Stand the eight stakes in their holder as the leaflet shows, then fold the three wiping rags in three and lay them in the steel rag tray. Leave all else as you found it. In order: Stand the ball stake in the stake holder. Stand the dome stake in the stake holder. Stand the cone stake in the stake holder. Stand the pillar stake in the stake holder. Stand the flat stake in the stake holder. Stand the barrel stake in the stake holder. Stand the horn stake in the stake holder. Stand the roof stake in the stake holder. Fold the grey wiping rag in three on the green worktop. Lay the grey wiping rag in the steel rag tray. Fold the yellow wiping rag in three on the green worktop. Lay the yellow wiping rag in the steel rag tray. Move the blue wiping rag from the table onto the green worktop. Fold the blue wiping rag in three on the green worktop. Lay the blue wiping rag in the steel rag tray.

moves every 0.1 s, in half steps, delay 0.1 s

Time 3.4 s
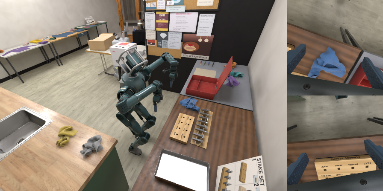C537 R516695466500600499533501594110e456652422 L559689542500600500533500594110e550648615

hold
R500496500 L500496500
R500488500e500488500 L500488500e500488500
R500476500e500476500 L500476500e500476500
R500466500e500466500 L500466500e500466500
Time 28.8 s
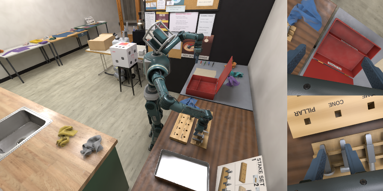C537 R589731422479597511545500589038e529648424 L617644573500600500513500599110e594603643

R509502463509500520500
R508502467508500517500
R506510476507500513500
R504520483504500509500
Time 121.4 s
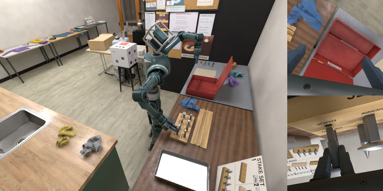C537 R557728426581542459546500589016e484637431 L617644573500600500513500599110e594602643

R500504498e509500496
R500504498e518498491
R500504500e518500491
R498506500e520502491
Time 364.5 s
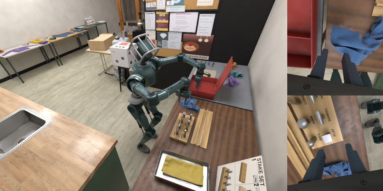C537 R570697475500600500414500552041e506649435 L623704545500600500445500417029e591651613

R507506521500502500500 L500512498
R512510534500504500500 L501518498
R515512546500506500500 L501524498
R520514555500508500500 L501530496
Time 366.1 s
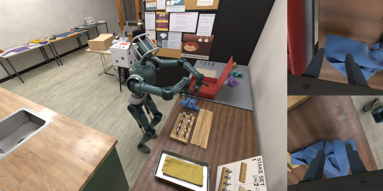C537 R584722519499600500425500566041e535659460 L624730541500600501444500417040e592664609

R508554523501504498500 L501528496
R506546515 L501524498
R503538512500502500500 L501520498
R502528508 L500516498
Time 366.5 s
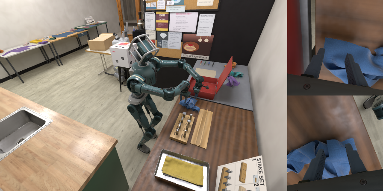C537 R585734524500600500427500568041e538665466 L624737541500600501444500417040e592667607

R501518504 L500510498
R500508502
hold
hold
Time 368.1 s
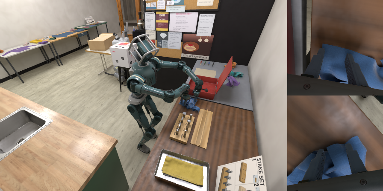C537 R586742523500600500452500588041e539670466 L625746540500600500448500415040e592672606

R501518498500510500500 L500512500
R500524500 L500510500e499498496
R500524500 L500508502
R500522500 L500506500
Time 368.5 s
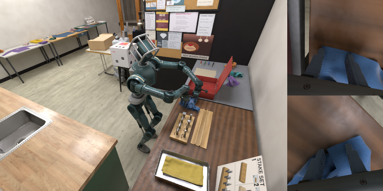C537 R587746523500600500458500591041e539672467 L625748540500600500448500415040e592673605

R500518500 L500506500500498500500
R500512500 L500508500
L500508500500500500500
L500508500500500500497
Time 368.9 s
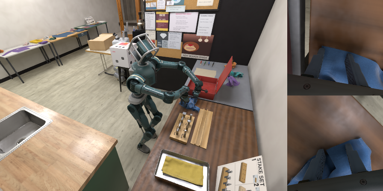C537 R587748523500600501458499591040e539673467 L625748540500600500449500414040e592673605

L500508500500500500509
hold
hold
hold
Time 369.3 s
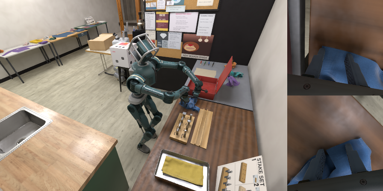C537 R587748523500600501458499591040e538674467 L625748540501600500449500414039e592673605

hold
R500508498491500498500
R500504498484502494500 L500506500
R500504498482502492500
R500504500482500492500 L500504500
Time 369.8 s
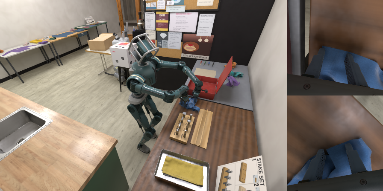C537 R586747523503600494458507591040e539672468 L625748540501600500449500414039e592673605

R500504498485500496500
R497506497487500497500
R495508497e504494507
R491508496e500492498
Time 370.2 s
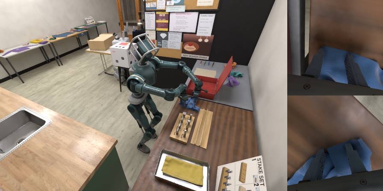C537 R586747523508599485459517590040e541670471 L625748540500600500449500414039e592673605

R488510495
R490510492499500502500
R490510494503500503500
R492510494508500506500
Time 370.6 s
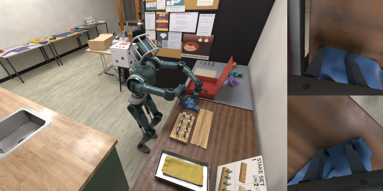C537 R585747522507599487459515590040e540669470 L625748540500600500449500414039e592673605

R495512495513500509500
R497512497516500508500
R497512497516498508500
R497510497515498509500
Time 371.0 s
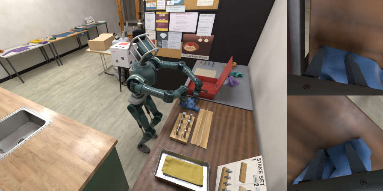C537 R584748522502600499458502591041e538672466 L625748540500600500449500414039e592673605

R498508499508500506500
R500506498
hold
R500506498500500500500
hold
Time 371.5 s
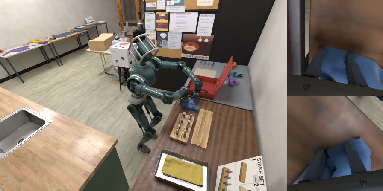C537 R584748522499600503458497591041e537673465 L625748540500600500449500414039e592673605

R498506499500500500497 L500504500500500502497
hold
R500506498499500502497
L500504500500500500497
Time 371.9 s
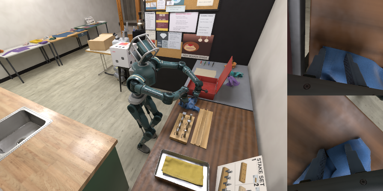C537 R584748522500600503458498591035e537673465 L625748540500600500449500414036e592673605

R500506500500500502497
L500504500500502500497
R500506498500500500497
L500504500498500500497
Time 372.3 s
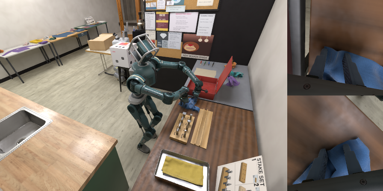C537 R584748522499600503458497591032e537673465 L625748540500600500448500414031e592673605

R498506499500500500497
L500504500500500500497
R500506498499500502497
L500504500500500500497
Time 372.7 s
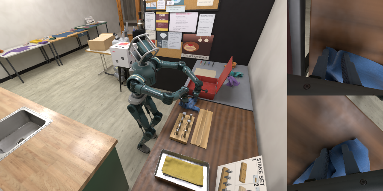C537 R584748522500600503458497591024e537673464 L625748540500600500448500414025e592673605

R498506500500500500497
R498506500500500500500 L500504500500500502497
R500506498499500502497
L500504498500500500497
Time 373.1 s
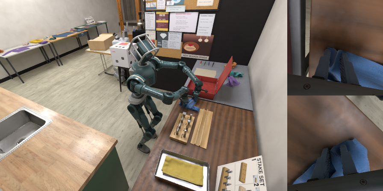C537 R584748522500600503458497591021e537673464 L625748540500600500449500414019e592673605

R500506498500500500497
L498504499500500500497
R500506498498500500497
L500504500500500500497
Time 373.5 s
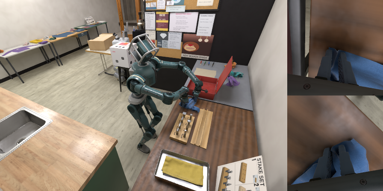C537 R584748522500600503458497591014e537673464 L625748540500600500449500414014e592673605

R500506498498500500497
L500504500500500500497
R500506498500500500497
L500504500500500502497
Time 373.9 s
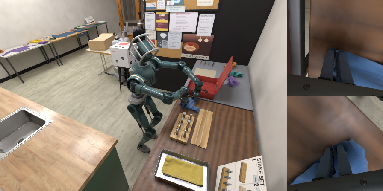C537 R584748522500600503458497591007e537673464 L625748540501600500449500414007e592673605

R500506498499500502497
hold
hold
R500506498500500500500
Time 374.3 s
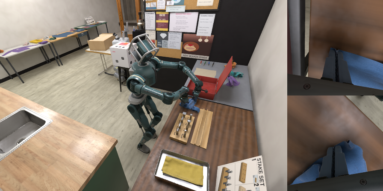C537 R584748522499600503458497591003e537673465 L625748540500600500449500414003e592673605

hold
R500506498500500500507
hold
R500506498498500500500
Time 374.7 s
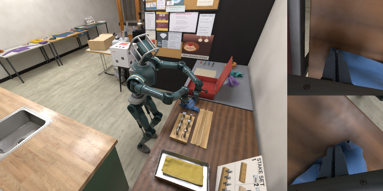C537 R584748522500600503458497591003e537673464 L625748540500600500449500414003e592673605

hold
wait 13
R500506498500500500490
R500504498
R500498498496500501500 L500498500
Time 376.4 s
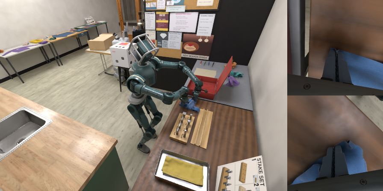C537 R584748522500600503458497591003e537673464 L625748540500600500449500414003e592673605

R500492498494500499500 L500490500500498500500
R500486500 L500484500
R500480498 L500480502500496500500
R500476498500498500500 L499476502500492500500
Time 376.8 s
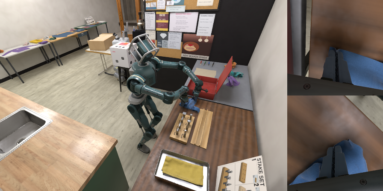C537 R584746522500600500458500591002e537671464 L625746540500600500450500413003e592672606

R500474498 L499474502500492500500
R501470498498498500500 L499470502500490500500
R501466498498496500500e502474500 L499468502500488500500
R501464498500494500500 L499464502500484500500e500474510
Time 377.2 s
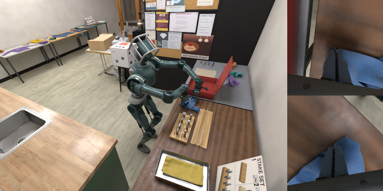C537 R584741521500600500457500590002e537669464 L624741541500600500455500411003e592669607

R501460496500494500500 L499460504498478500500
R499456494498494499500 L498454507498474500500
R499452494496492499500 L496454507498470499500
R499450494496488499500 L496450507496468499500
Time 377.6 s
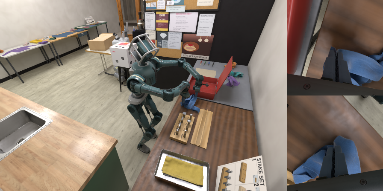C537 R584732520501600499453501588002e537663463 L624732542500600499470499405003e592664610

R500448492495488497500 L496450509496466499500
R498450490495488497500 L494448508496464499500
R498450492495488497500 L492448508496464499500
R498448492495488497500 L492450508494466499500e495468524
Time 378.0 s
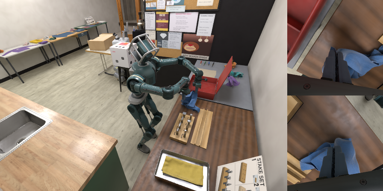C537 R584719518503600496444505583002e535656461 L623719544503600495499495400003e592658616

R498448490495488497500 L492450508493468498500e494470526
R498448490493488496500 L490450511493468498500
R498450490493488496500e491464498 L488450511493466498500
R496448491492488494500 L488448509491466498500
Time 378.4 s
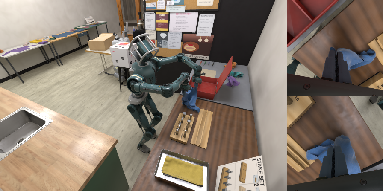C537 R584709516506599492438510578002e534651460 L621709545506599492521491403002e591654620

R496448491492488494500 L485448508491468496500
R496450491492490494500 L484450510491468496500
R493450489492490494500 L482450511491470496500
R492450492492490494500 L482450509491472496500
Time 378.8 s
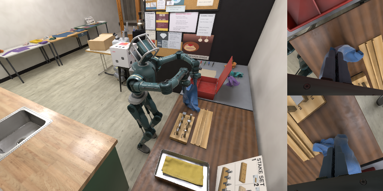C537 R583697514512598487432517571002e532643460 L618697548512598487545483412002e589649626

R492450492494488493500 L481452507491474496500
R492452492494490493500 L481452507491476498500
R490452492494490493500e483468496 L479450507493480498500e489474515
R486450493494490493500 L477450506493480496500e487470514
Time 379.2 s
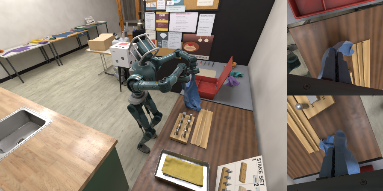C537 R581686512518597484428525564002e529638458 L613686549518597483561475425003e587645631

R484448494494490493500 L473450507493480496500
R482448494494492493500 L470450505493482496500
R480450493494492493500 L470450505493484496500
R478452493494492493500 L468452504493484496500
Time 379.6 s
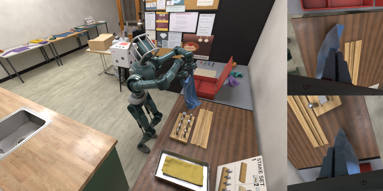C537 R578675511525595481425531558002e524631457 L608674550525595481570469436003e584639634

R476456494495492495500 L466454504495486495500
R474460494497494497500 L466460502497488497500
R471464493497494497500 L467466500498490499500
R469470493e475480490 L467472498498494500500
